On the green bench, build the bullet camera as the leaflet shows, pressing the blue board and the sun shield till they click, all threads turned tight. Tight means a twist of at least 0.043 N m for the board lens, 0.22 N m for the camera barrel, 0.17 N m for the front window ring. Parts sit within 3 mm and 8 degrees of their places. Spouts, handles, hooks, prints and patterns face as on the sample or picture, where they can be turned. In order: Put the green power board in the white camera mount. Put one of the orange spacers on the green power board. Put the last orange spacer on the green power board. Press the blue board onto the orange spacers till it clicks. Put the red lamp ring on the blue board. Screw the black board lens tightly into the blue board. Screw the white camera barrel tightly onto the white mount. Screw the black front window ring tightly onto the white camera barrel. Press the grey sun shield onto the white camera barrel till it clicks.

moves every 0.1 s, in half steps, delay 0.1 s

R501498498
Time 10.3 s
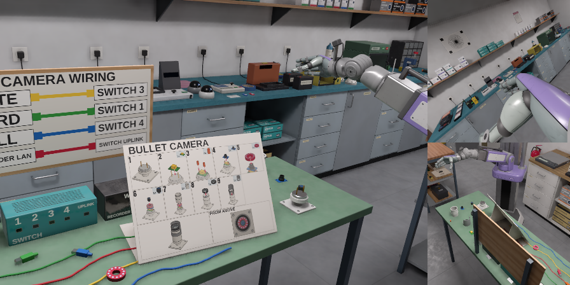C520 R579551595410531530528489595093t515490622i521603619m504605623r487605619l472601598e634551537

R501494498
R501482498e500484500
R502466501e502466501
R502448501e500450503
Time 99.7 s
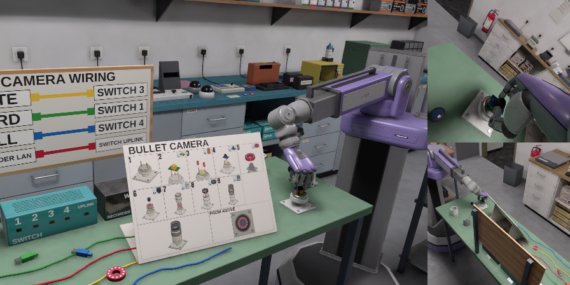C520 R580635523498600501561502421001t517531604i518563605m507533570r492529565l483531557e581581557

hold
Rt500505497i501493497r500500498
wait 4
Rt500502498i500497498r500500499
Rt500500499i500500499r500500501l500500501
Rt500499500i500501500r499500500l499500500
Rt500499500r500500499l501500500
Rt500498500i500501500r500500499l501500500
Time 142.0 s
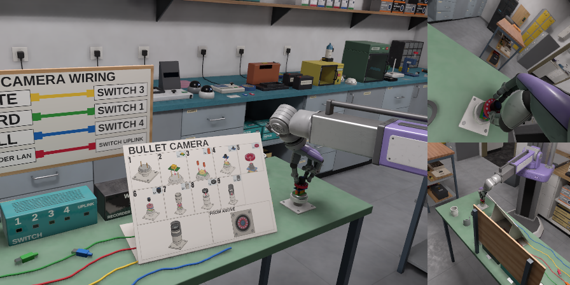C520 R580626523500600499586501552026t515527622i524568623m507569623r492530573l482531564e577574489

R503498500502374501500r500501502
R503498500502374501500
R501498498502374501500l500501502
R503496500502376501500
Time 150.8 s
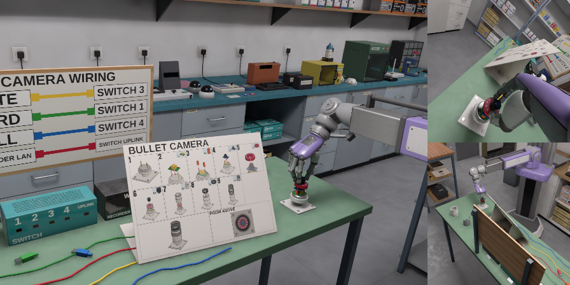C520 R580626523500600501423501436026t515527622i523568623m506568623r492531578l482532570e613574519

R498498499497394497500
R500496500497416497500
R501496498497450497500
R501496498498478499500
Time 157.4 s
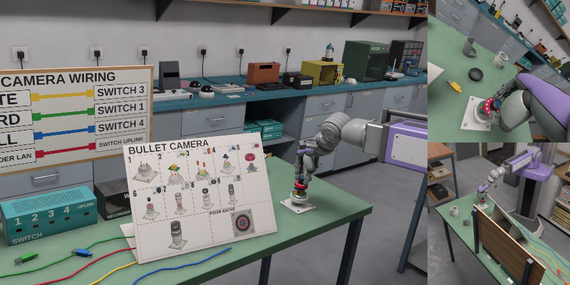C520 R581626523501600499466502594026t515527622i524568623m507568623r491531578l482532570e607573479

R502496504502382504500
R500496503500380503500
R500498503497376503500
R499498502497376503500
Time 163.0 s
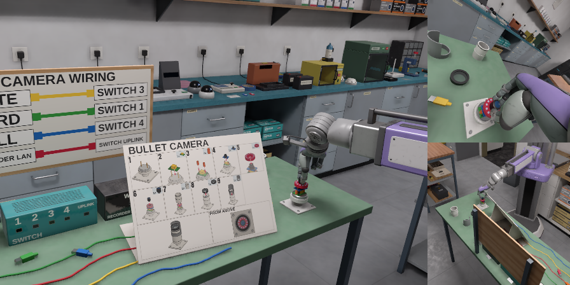C520 R580626523499600500523500597014t514533622i523562622m506561622r492528565l483531556e596574478

hold
hold
R502500501500520500500
R502500501499544502500
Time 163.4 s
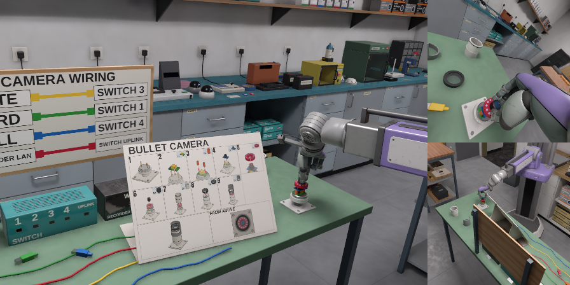C520 R580626523500600500531500595014t514533622i523562622m506561622r492528565l483531556e594574478

R502500501499578502500
R502500501500598500500
R500500500501596498500
R500500500498576499500
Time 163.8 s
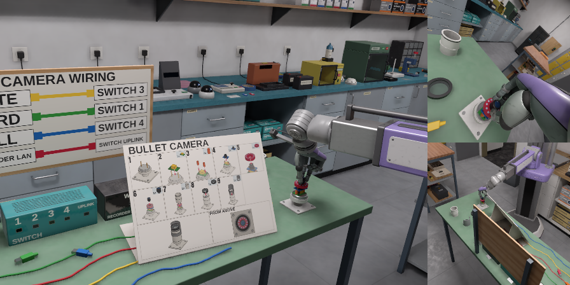C520 R580626523499600500567500574014t514533622i523562622m506561622r492528565l483531556e583574483

R502500501498544499500
hold
R503500500
hold
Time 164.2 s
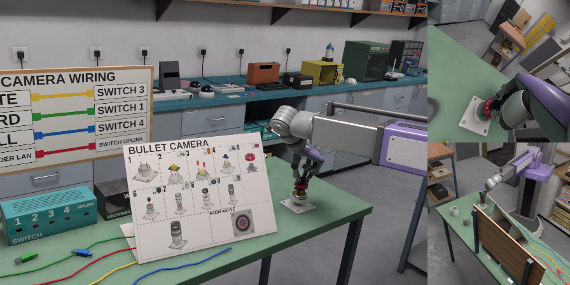C520 R580626523500600501589500546014t513533622i523562622m506561622r492528565l483531556e576574490

hold
R503500500499512502500
R503500500499528502500t503514496
R502500501500552500500
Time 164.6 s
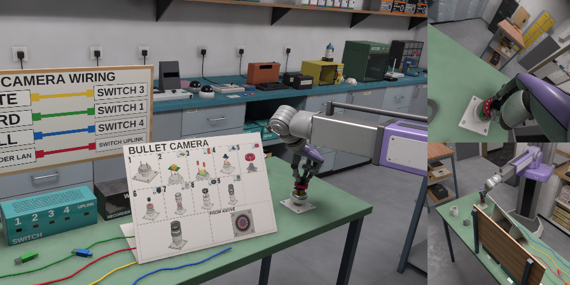C520 R580626523500600500591500542014t514533622i524562622m506561622r492528565l483531556e576574490

R502500501500566500500
R502500501500562500500
R503500500500548500500
R503500500498528499500
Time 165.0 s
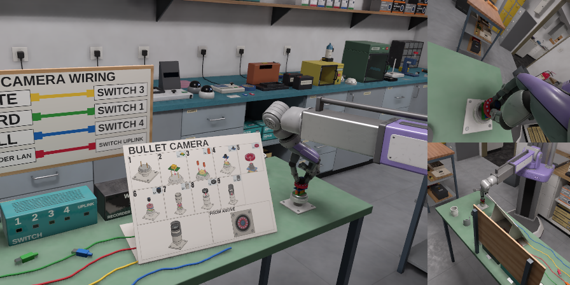C520 R580626523500600500600500505014t514533622i524562622m506561622r492528565l483531556e571574499

hold
hold
hold
Rt502507498i499497499m500498499r500500499
R503500500500498500500t500501500i500501500m500501500r500500499l500500499
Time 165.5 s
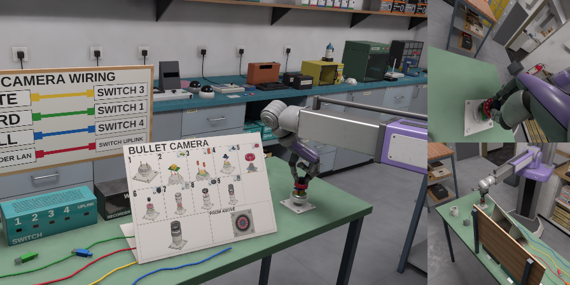C520 R580626523500600500600500496014t514532622i523562622m506561622r492528565l483531556e570574503

R503500500500496500500t500499500r499500500l499500500
R503500500500494500500m500501500r499500500l500500501
R503500500500492500500t500499500i500501500m500501500r501500500l501500501
R501500498500486500500m500502500r501500500l501500500
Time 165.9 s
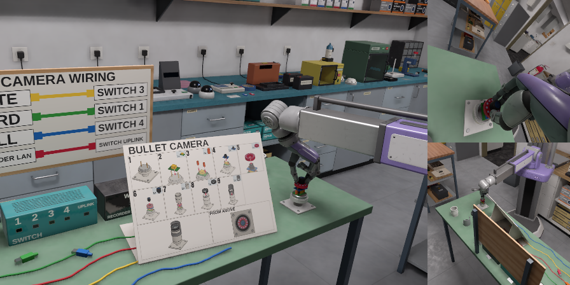C520 R580626523500600500600500499017t514530622i524563623m506562622r491528565l483531556e570574502

R501500498500472500500t500496500i500504500m500504500
R502498501502452501500i500502500
R503498500502422501500m500503500r499500503l500500502
R503498500500396500500i500501500r499501505l500500505
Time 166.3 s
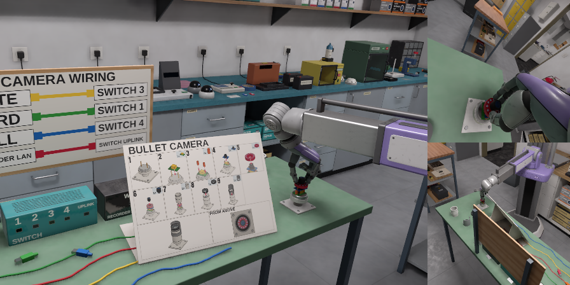C520 R580626523500600500598500522024t514527622i524566623m506566622r492528565l483531556e572574498

R504498498500380500500t501500499r499501505l499501510
R503498500500376500500t501500500l499500507
R503496500502374501500i500501500m500501500r500502505l500500506
R502496501502374501500r500502505l500500505
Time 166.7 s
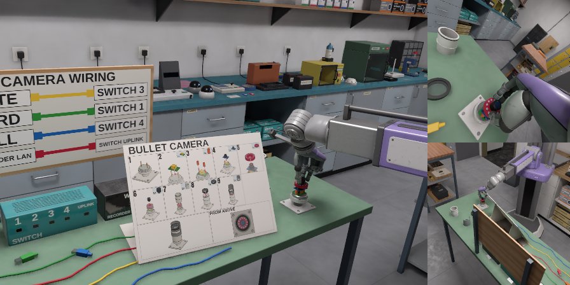C520 R580626523501600499555501584025t515527622i524567623m506567622r491529572l482531564e584574483

R503496500500374503500r500501503
R503498500500376503500r500501503
R503498500502376504500l500501502
R502498501502380504500
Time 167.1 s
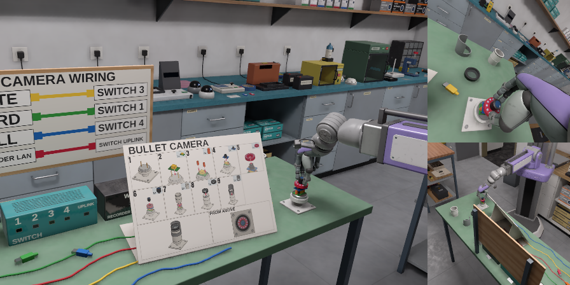C520 R581626523501600499476502597026t515526622i524568623m506568622r492531577l482531568e604574478

R502496504502380504500l500501502
R500496503500380503500
R500496503499380504500
R499496502497376503500
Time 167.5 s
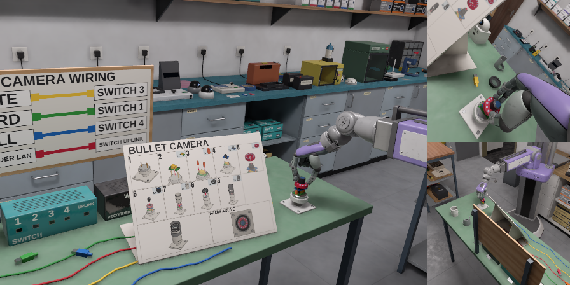C520 R581626523502600500420501560026t515526622i524568623m506568622r492532578l482532570e618574488

R499496502497376503500
R499496502499374502500
R499496502499376502500
R499496502497374500500
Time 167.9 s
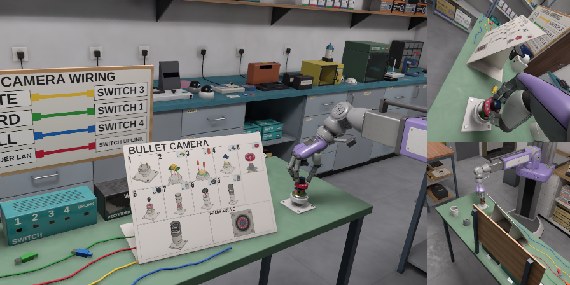C520 R580626523501600501404501472026t515526622i524568623m506568622r492532578l482532570e618574509

R500498500497374500500
R500498500496376499500
R498496499496394499500
R498496499497416497500
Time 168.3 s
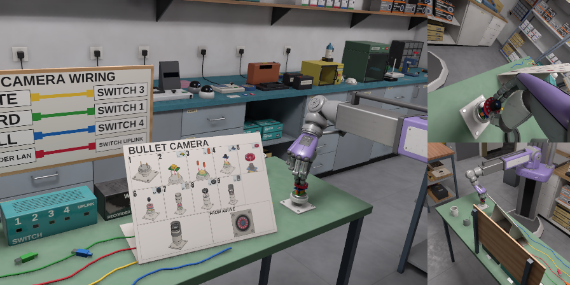C520 R580626523500600501454501411026t515526622i524568623m506568622r492532578l482532570e605574526

R501496498498450499500
R501498498498478499500
hold
hold
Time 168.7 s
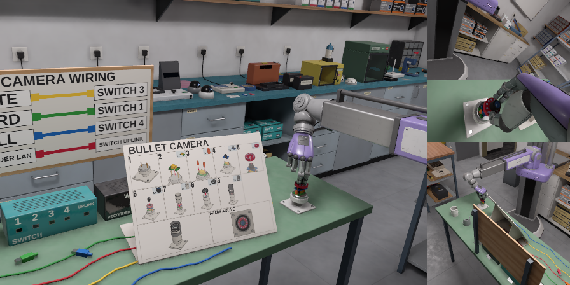C520 R580626523500600500482500402026t515526622i524568623m506568622r492532578l482532570e595574530

R500498500500500500500
Rt500504500m500498501
Rt500506500i500498501m500496501
R503498500m500495500
Rt500505500i500496500m500494500
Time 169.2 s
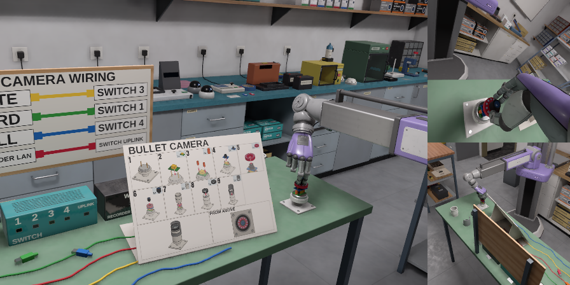C520 R580626523500600500482500402022t515530622i524568623m506566623r492532578l482532570e594574530

Rt500500499i500493499m500494500
Ri500493499m500499500
Rt501503499i500499500m500498499
Rt501509498i499498500m500496498r500499498l501500499
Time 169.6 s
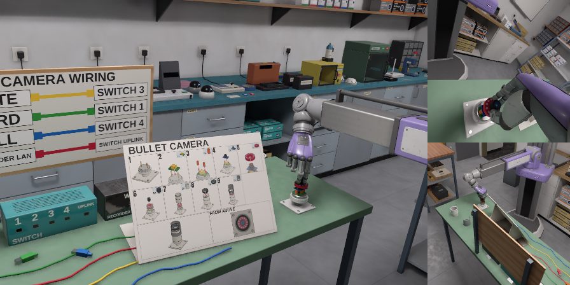C520 R580626523500600500482500402016t514530622i524562623m506562624r492532578l482532570e594574530

Rt502514496i499496499m500493497r500499496l501499497
Rt501511497m500494498l502499496
R501498498500508500500r500499496l502499496
R501498498500526500500r500499496l502500496
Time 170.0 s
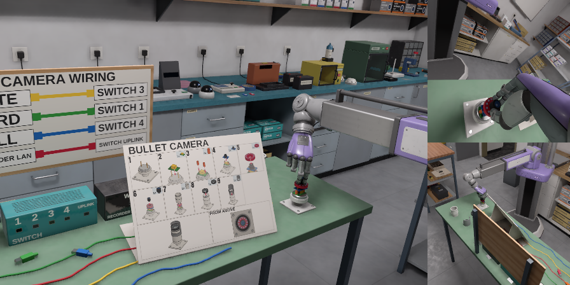C520 R580626523500600500482500402014t515533622i524563623m506561623r492531575l483531567e594574530

R503500500500552500500r500499496l501499496
R503500500500584500500r500499496l501499496
R503500500502600501500i499495499r500499496l501500497
R503500500502590501500t502512496i499494499m500493497r500499496l500500498
